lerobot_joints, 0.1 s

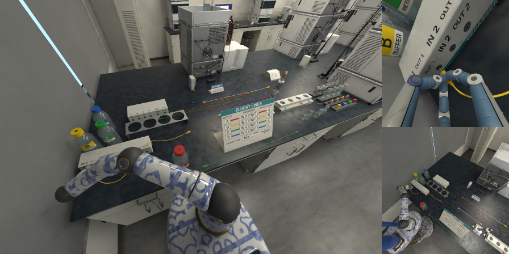R joints -43 80 48 60 -105 68 -72, 495 550 54, 69 3 -72, -72 -5 -70, 1, tips 0 -4 139, 10 2 143, -10 2 143. Torso joints 576. Base. Camera 13 124 798, 62 -23 -75, -35 -94 0
{"j1.pos": -42.8, "j2.pos": 79.8, "j3.pos": 47.9, "j4.pos": 59.5, "j5.pos": -104.9, "j6.pos": 67.7, "j7.pos": -72.0, "grip.pos": 0, "thumb_x.pos": 0.0, "thumb_y.pos": -3.8, "thumb_z.pos": 138.9, "index_x.pos": 10.4, "index_y.pos": 2.4, "index_z.pos": 142.8, "middle_x.pos": -10.3, "middle_y.pos": 1.7, "middle_z.pos": 142.9, "t1.pos": 575.9, "forward.pos": 0.0, "left.pos": 0.0, "turn_left.pos": 0.0}

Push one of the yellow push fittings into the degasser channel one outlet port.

{"j1.pos": -43.0, "j2.pos": 80.6, "j3.pos": 47.8, "j4.pos": 58.0, "j5.pos": -105.0, "j6.pos": 67.1, "j7.pos": -72.9, "grip.pos": 13, "thumb_x.pos": 0.0, "thumb_y.pos": 8.8, "thumb_z.pos": 130.2, "index_x.pos": -18.5, "index_y.pos": -10.4, "index_z.pos": 118.5, "middle_x.pos": 18.0, "middle_y.pos": -10.9, "middle_z.pos": 118.2, "t1.pos": 575.9, "forward.pos": 0.0, "left.pos": 0.0, "turn_left.pos": 0.0}
